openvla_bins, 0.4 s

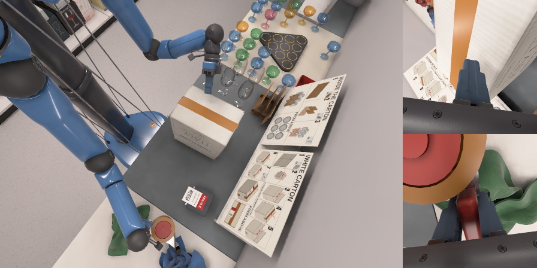R -267 435 885, -20 27 94, -38 87 -32, 26. L 30 -190 840, -10 91 40, 29 -36 89, 0. Base. Camera 1105, 7 -32 -94

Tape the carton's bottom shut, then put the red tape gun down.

128 128 128 128 128 128 1 128 128 128 128 128 128 0 122 152 128
